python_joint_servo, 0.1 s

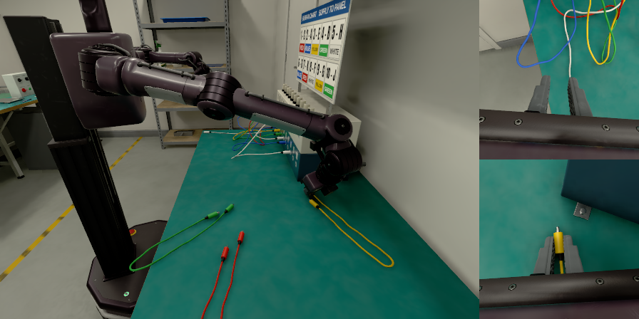R joints 81 34 -128 18 -57 73 -4, 599 -414 18, 8 58 -81, 99 7 14, 12. L joints 88 78 -91 116 -53 -1 89, 520 255 139, 45 -35 -82, -62 -79 0, 23. Torso joints 637. Base. Camera 189 -916 449, 29 84 -46, 94 -34 -2
right.servo_j([1.410, 0.595, -2.237, 0.321, -0.999, 1.275, -0.078])
right.gripper.move(0.012)
left.servo_j([1.535, 1.367, -1.580, 2.026, -0.918, -0.022, 1.548])
left.gripper.move(0.023)
torso.move(0.637)
base.move(0.000, 0.000, 0.000)

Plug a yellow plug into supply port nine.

right.servo_j([1.456, 0.622, -2.212, 0.366, -1.091, 1.236, -0.140])
right.gripper.move(0.000)
left.servo_j([1.535, 1.368, -1.580, 2.028, -0.918, -0.022, 1.548])
